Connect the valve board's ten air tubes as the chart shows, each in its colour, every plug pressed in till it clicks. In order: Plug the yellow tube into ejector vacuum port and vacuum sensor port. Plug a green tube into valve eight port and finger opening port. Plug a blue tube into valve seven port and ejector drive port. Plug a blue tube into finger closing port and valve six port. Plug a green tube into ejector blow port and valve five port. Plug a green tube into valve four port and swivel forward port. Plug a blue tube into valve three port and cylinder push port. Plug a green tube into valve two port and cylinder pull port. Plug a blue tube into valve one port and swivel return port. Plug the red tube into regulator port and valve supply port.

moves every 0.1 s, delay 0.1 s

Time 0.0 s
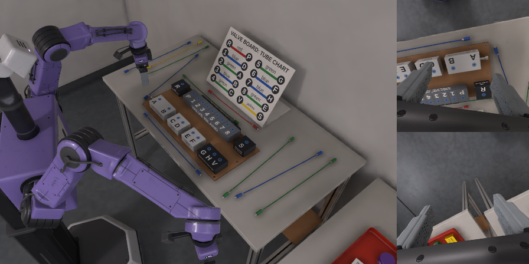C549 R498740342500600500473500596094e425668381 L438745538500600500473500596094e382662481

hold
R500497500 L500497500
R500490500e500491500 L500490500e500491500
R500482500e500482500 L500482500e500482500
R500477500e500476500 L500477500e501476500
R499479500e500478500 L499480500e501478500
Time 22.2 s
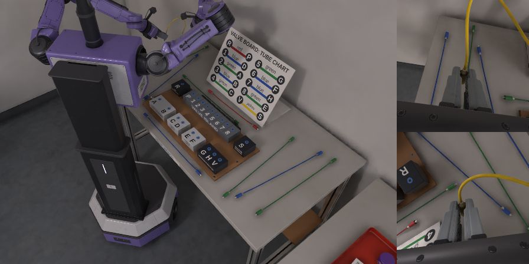C549 R487767622464593491476500597012e518684550 L453767643558569543559500420012e347688618

B500500498
B500500493
B500500484
B501500475
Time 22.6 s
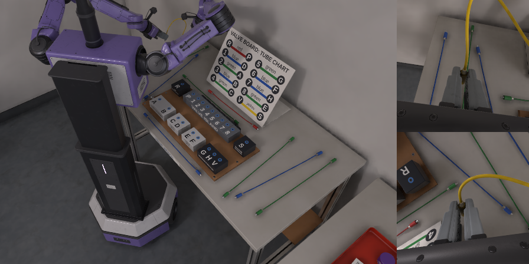C549 R488767620464593491477500597012e518684547 L455767642559569542558500419012e349688619

R501500499 B501500466
L502500499 B500500457
R501500499 B500500449
B500500443
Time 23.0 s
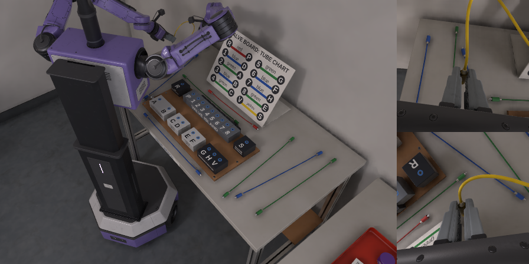C549 R499767609463593495488500599012e520684533 L468767635563569535549500413012e360688623

B501500437
B501500429
R500500499 B501500424
B500500419
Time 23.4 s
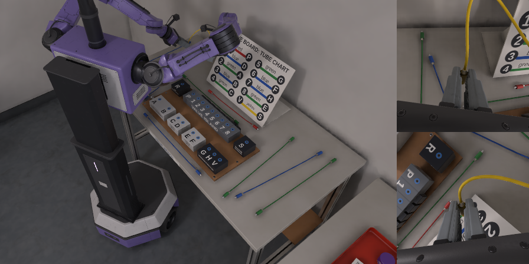C549 R513767588463593502507500600012e520684509 L488767619568569522531500405012e379688628

L501499499 B501500416
B501500413
L500499499 B501500410
R500500500 B501500409
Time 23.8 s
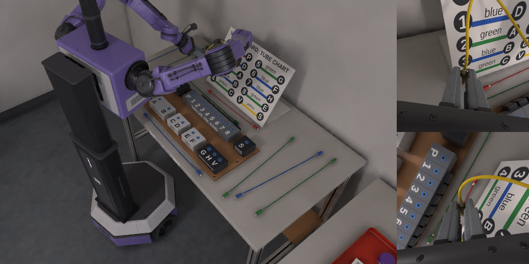C549 R524767557464593511531500595012e512684480 L508767594572569506508500400012e405688628

B501500409
B501500409
B501501410
B501501414
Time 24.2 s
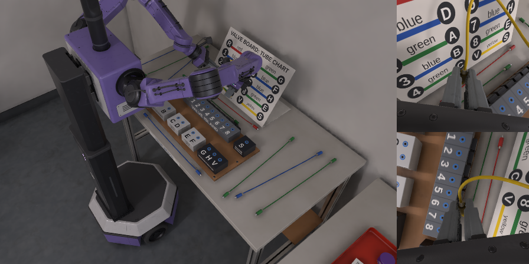C549 R528767524468593520553500585012e498684451 L521766563571570488483500401012e430688622

B501501416
B501501420
B502501425
B501501431
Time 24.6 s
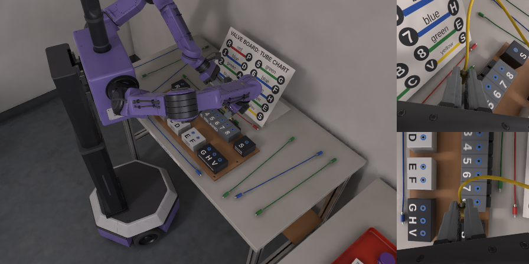C549 R525767494473593526571500571012e479684430 L527766534566569472462500408012e451688612

R500500501 L500500501 B501501437
B501501443
B501501452
L500500502 B501501459
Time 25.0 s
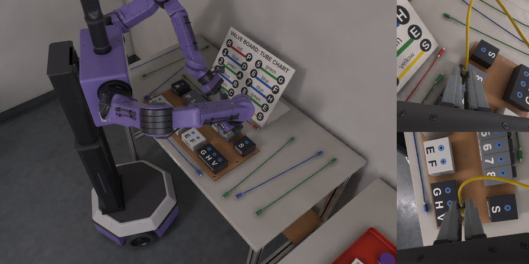C549 R518767473478593530581500559012e463684418 L526766512561569462447500415012e464688601

B501501468
R500500502 B501501476
L500500502 B500501485
R501499502
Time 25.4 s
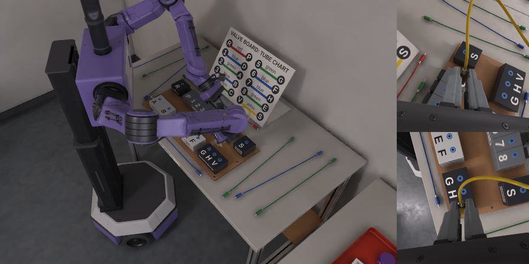C549 R515767464480593532585500552012e455684413 L525767503558569458441500419012e470688596

hold
hold
R500500501
hold
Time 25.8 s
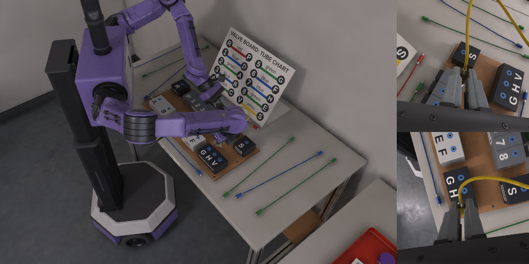C549 R515767465480593532585500552012e455684413 L525767503558569458441500419012e470688596

hold
hold
hold
B500500500
R501500498504502502500 L503500498499500498500
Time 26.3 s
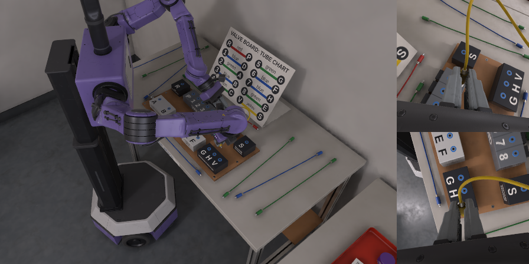C549 R515767465480593532585500552012e455684413 L525767503558569458441500419012e470688596

R501499496508505505500 L505499495497500496500
R502499494513508507500 L509500493496501494500
R502499492516510509500 L511500491495501493500
R503500492519511509500 L513501490494501492500
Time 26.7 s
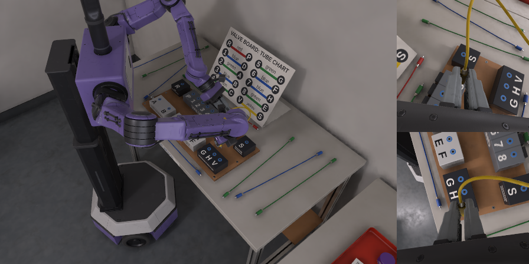C549 R515767464478589540588500548012e455688411 L527766502560566456441500419012e471691596

R503501491520512510500 L513501489493501491500
R503502491521513509500 L514502489493501491500
R503503490521513509500 L514502489493501491500
R503504490522513508500 L514503489493501491500
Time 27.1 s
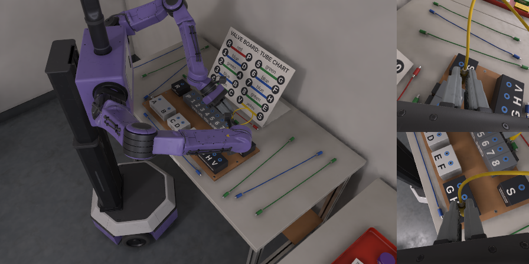C549 R516767461476577559593500537012e453696406 L531767499565558451440500420012e473697597

R503506490522512507500 L513505489493501491500
R503508491522512506500 L514509489493501491500
R502513491522512506500 L514514489493501491500
R502524492521512505500 L514524489494501491500
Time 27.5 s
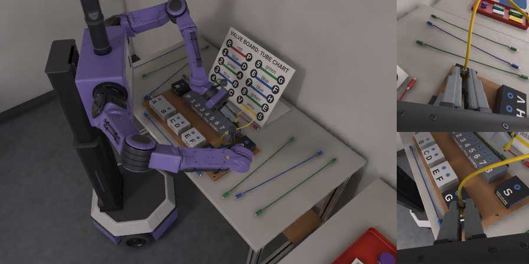C549 R517769458480560578597500526012e452704402 L535769495569549447439500420012e476706597

R502535495520511504500 L514535489494501492500
R501543503516509503500e506532499 L517542487495501493500
R499543513511507502500e508533500 L520543485
R497536521507505501500e505527500 L522536483
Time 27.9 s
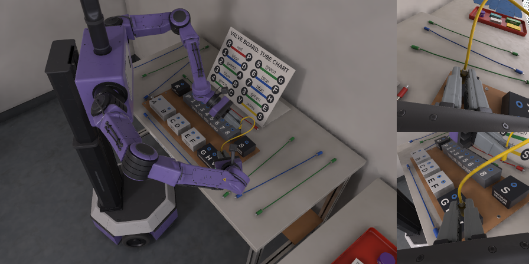C549 R517778457486542589599500516012e453713402 L540778492572540444439500421012e477721594

R497525523e502521499 L520525484499500498500
R497514518e501512500 L514514488
hold
hold
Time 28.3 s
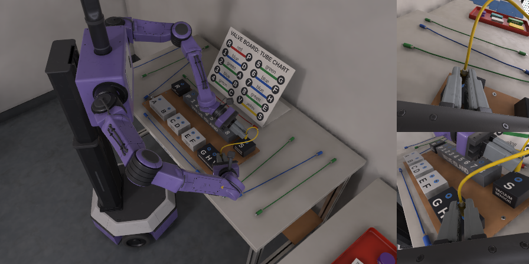C549 R517786463489538592599500512012e454718402 L546786487573537443439500421012e477729588

L501501499
hold
hold
R500501501499500500500 L501502499
R500503501 L501504499500501500500
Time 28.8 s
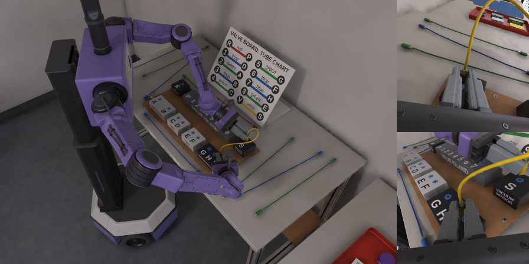C549 R516786464489538592599500512012e454718401 L546786487573537443439500421012e477729588

R500504501 L501505499
R499505501499500500500 L501505499
R500505500e499504498 L500505499
R500506500e500505499 L500506500
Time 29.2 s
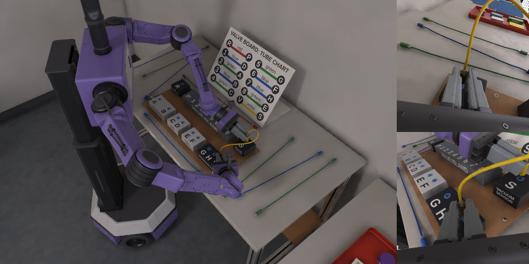C549 R516788464489539591599500512012e454719402 L547788486573537442438500422012e477730587

R500507500e501505500 L500507500
R500508500e502504501 L500509500
R500509500 L500511500
R500511500 L500513500
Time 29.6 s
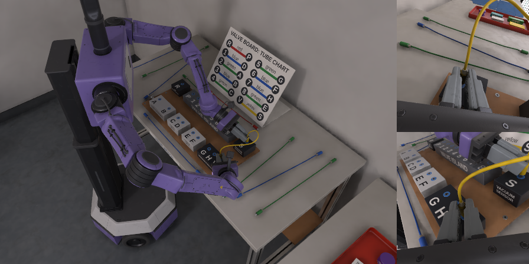C549 R516789464489539591599500512012e455720402 L547789486573537442438500422012e476732587

R500513501499500500500 L500515500
R500514501 L500517499e498506496
R500514501e501506501 Le499504495
L500516499
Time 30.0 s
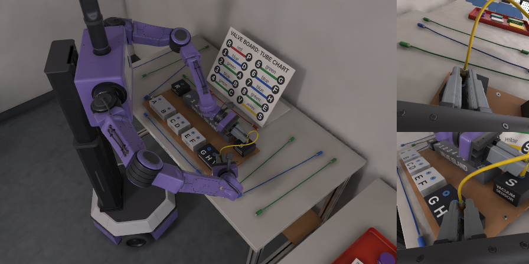C549 R516790464490538592599499511012e456721402 L546790486574535442438501421012e476735586

hold
hold
hold
hold
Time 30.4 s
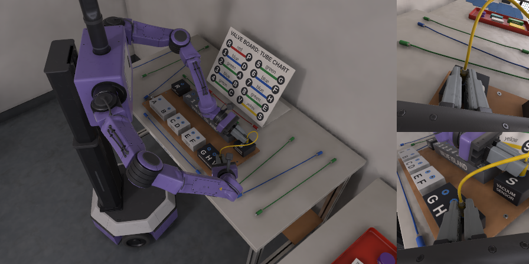C549 R516790464490538592599499511012e455722402 L546791486574534442438500421012e476735586

R500506500 L500507500
R499502500 L500503500
R499500501 L500501500
R499498501 L500499500
hold
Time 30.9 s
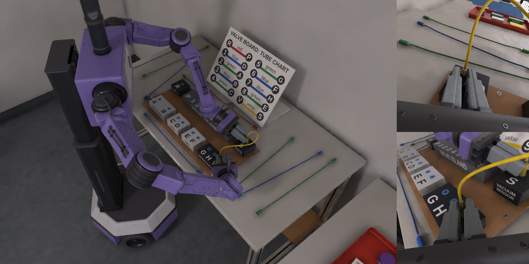C549 R516790464490539592599499511012e454721402 L547791486573536442438500422012e476733587

hold
R499498500
hold
hold
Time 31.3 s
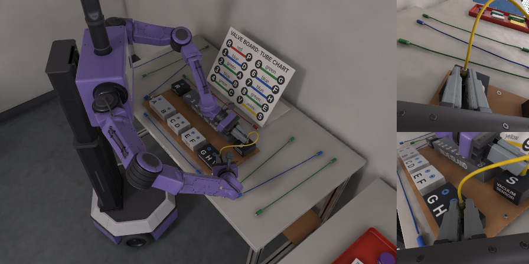C549 R516790464489540591599500512012e454721401 L547791486573537442438500422012e476732587

hold
hold
L499498500
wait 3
R499499501 L499499500
R500501501500500500512 L500500500500500500512
hold
hold
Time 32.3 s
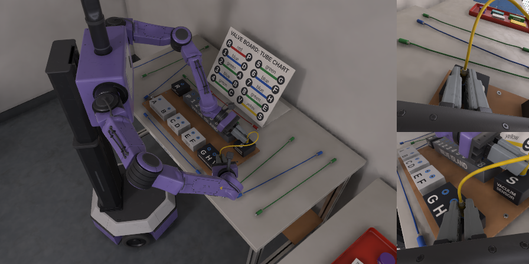C549 R517790465489540591599500512024e454721402 L547790486573538442438500422024e476732586

hold
R500500498 L499500501
R501495491498500500500 L493495505501500501500
R501487483496500499500 L486487510502500503500
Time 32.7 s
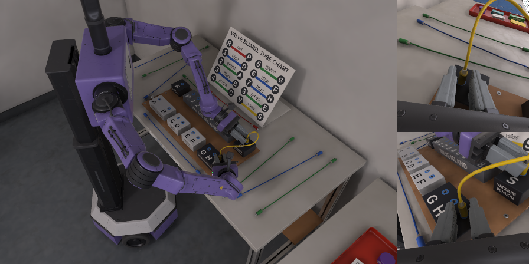C549 R517791464489540591599500512024e454721402 L547791486573538442438500422024e476732587

R502475479491500498500 L483475514506500507500
R502465478486500498500 L482464514509500512500
R502457483481499498500 L486457511513501516500
R501453488478499497500 L489453509514500518500
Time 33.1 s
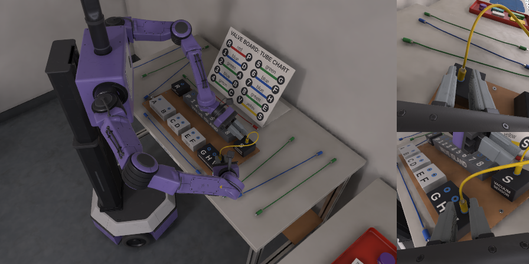C549 R517784459490548587599500512024e448718398 L542784490570546445438500422024e477716589

R501454494477499497500 L493454507515500519500e481410472
R501456499477499497500 L496455507515500518500e479427475
R502459504477499497500 L496457510515500518500e482448485
R503463510476498497500 L493460515515501519500
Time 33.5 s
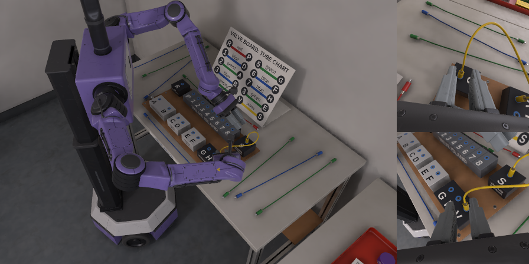C549 R517770457491567574599500513024e443715396 L540771492560565453438501422024e472693583

R504467515475498496500 L487465521515501521500
R505472520474497496500 L482471529516502522500
R507476524474497496500 L477476536517502523500
R508480528474497496500 L474480543517503522500
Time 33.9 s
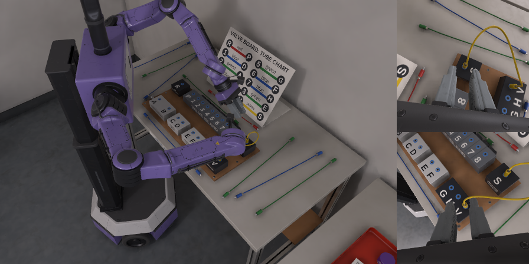C549 R519761461492583555599500515024e447708399 L537761499545582465437501422024e470687586

R509484531474496495500 L470484549517503522500
R510487535474496495500 L468487556517503522500
R511489538474495494500 L465489562517503522500
R512492541474494494500 L463491567518503521500
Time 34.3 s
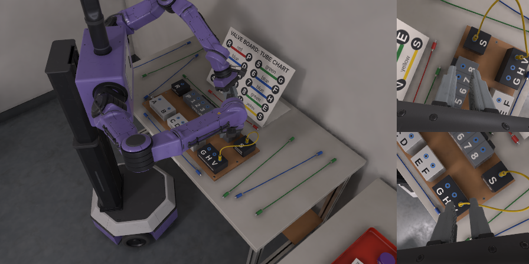C549 R521756469494595531598500519024e457697408 L529756513525594479435500424024e467683592

R512494543476494494500 L461494571517503520500
R512496544477493494500 L460496573517503519500e483481527
R512498545479493494500 L460499574516503518500e481482529
R512500545481493494500 L460500574515503517500e480483529
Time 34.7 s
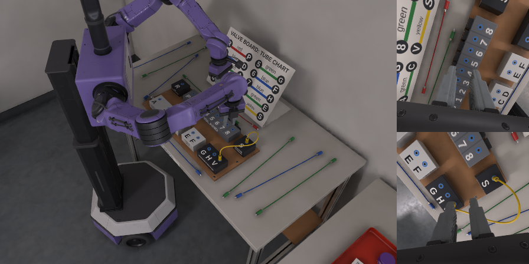C549 R525754482498600505597501525024e468686423 L518754533506600495432500426024e463678600

R513501544482492494500 L460501574514503515500e478485531
R513503544484492494500 L459503574513504514500
R513505543485491494500 L459505574513504513500
R512507543487491494500 L460507574512504512500
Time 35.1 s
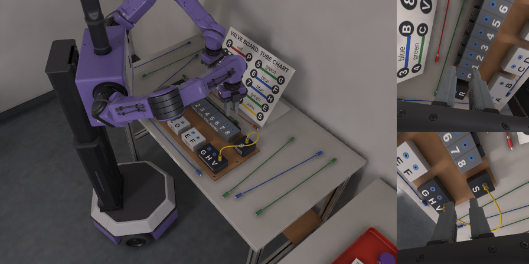C549 R529755495504599487595501532024e475681441 L507754554491599508430500429024e456674610

R512509543488491494500 L460510573511504511500
R512512542489490494500 L461513571510504509500
R511517542490490495500 L461517570509505508500
R511522541492489495500 L462522569509505507500
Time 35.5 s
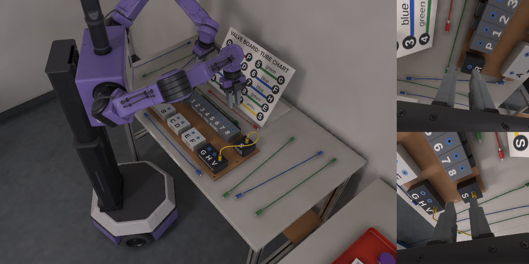C549 R533757507511596475591500541024e479682458 L495757575482597519427500432024e448672621

R511529538493489496500 L464529565508505507500e477502528
R510538535495489496500 L467538560507505506500e482506525
R509547530496490497500 L471547552505505504500
R508557525497491497500 L475557544504505503500
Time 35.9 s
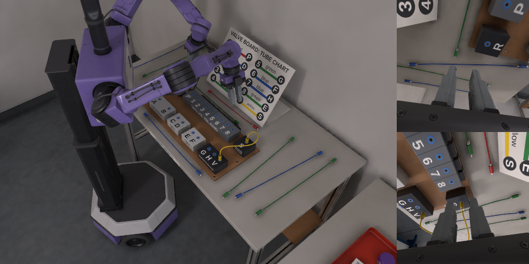C549 R536766518518593469586500551024e483688471 L485766594477594526423500436024e442674629

R507562521498492498500 L479561536503505502500
R505562516498493498500 L483561529
R504556512499494499500 L488555522502503501500
R502547508 L491546515
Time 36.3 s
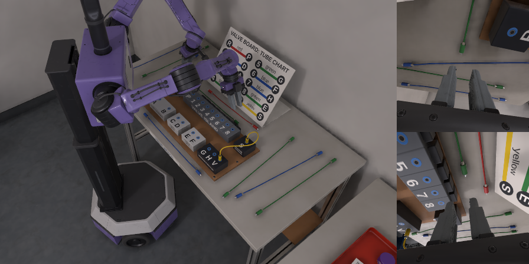C549 R538783525522592468582501557024e486699478 L479783605476592530421500439024e445680633

R501535504 L494534508
L497521504
R500511501
R500504500
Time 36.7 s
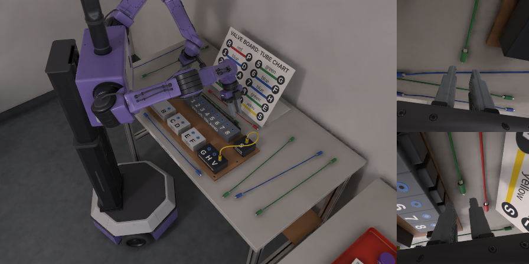C549 R539793526523592468580501559024e487704480 L477793608476592531420500440024e448685634

hold
R500500500
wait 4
L500500499
hold
hold
hold
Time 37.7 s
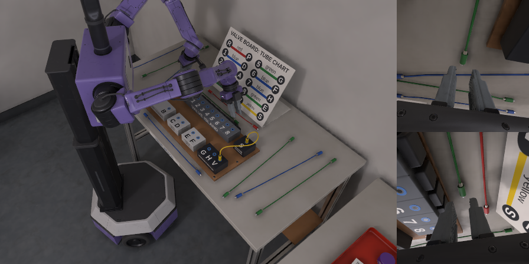C549 R539794526523592468580500560024e487705480 L477794608476592531420500440024e448685634

R500508500 L500509500500502500500
R500517500500501500500 L500517501500503500500
R500525500 L500526501500504500500
R501529500 L500529501
R501527500 L500527501500503500500
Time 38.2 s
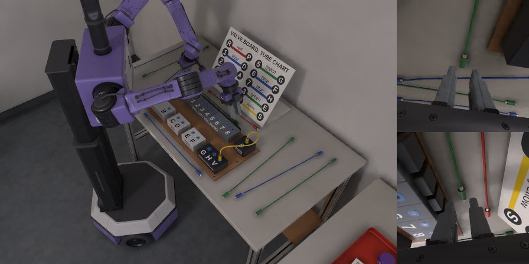C549 R538799527523592468581500559024e488708482 L477799608477592532418500442024e451688633

R500523500 L500523500
R500515500
L500508499
hold
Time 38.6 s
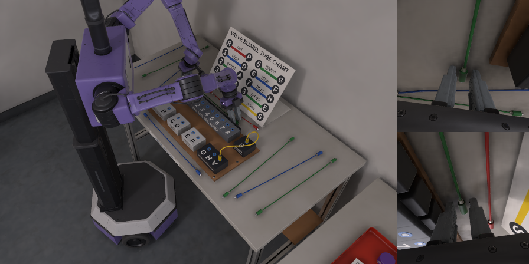C549 R539805527523592468581501559024e488712483 L478805608478592533417500444024e454691632

hold
hold
R500501500500500500476 L499502500499500500477
hold
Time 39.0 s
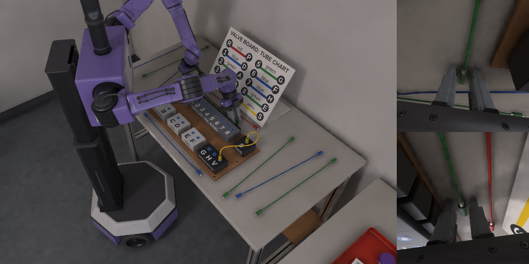C549 R539805527523592468581500559024e488712483 L477805608478592533417500444021e454691632

hold
hold
R501499500 L501500501
R501490500501501500500 L501491501
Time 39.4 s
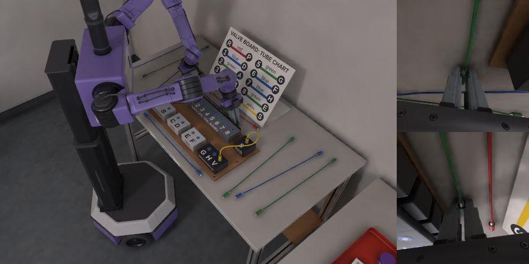C549 R539805527523592468581500559012e488712483 L477805608478592532417500444012e454691633

R500479500 L501479500
R499463499502501501500 L501463497499499499500
R496450497504501503500 L502450493497499497500
R494439495507503505500 L505440488493498495500
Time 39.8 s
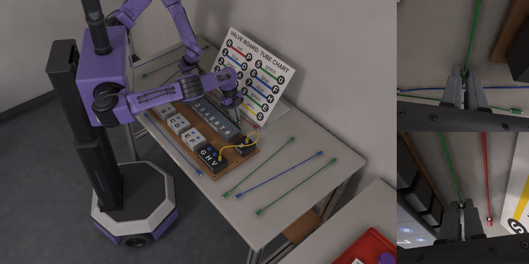C549 R539800527523592469581500558012e488707480 L478799608479592531417500444012e449687634

R491434493511504508500 L509435482489497493500
R487437491515506510500 L513438474485496490500
R484444489518507512500 L516444467483496488500
R480455487520508513500 L519455460481496486500
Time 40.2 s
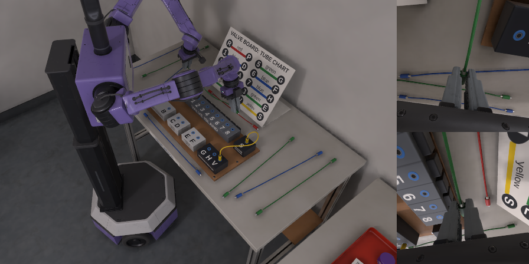C549 R536781525515597479584499555012e486696468 L480781603485597521419500441012e436681640

R478465484521508514500 L522464455480496485500
R475474483522508514500 L525473450480495485500
R474480481522508514500 L527480447480495484500e499508506
R473485481523508513500 L528485444480495484500
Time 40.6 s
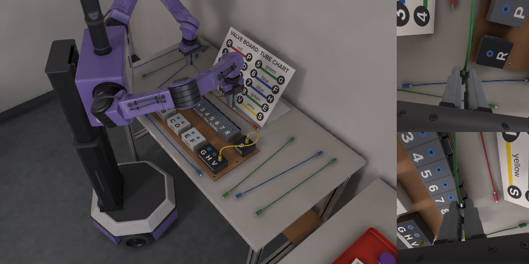C549 R530771520501600499588499548012e484694450 L487771590499600501422500438012e432683643

R472489479523508512500 L529489442480495483500
R470492479523508512500 L529491440480495483500
R469494479523508511500 L530494439480495483500
R469496478523509511500 L530496438480496483500
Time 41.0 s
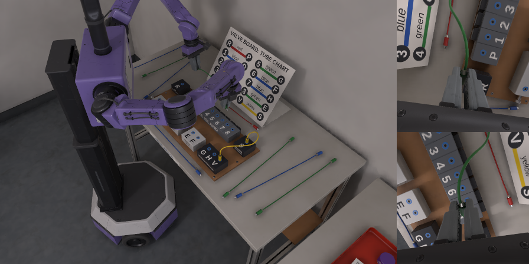C549 R521767515491597522591499541012e479699432 L495767573516597483425501434012e436684642

R469497478524509510500 L531497437480496482500
R469499478524509510500 L531499437480496482500
R469500478524508509500 L531500436480495481500
R469502478524508508500 L530502436481496481500
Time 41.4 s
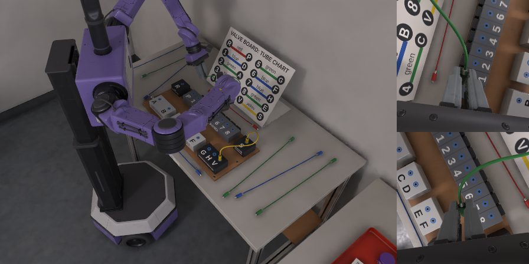C549 R512766508485588546595500532012e469707415 L504767555534588466428501430012e445686638

R470504478525508507500 L529503436481496481500
R470506478525508507500 L528506437481496482500
R470509478525508507500 L527508437481496481500
R470514478525508506500 L527513438481496481500
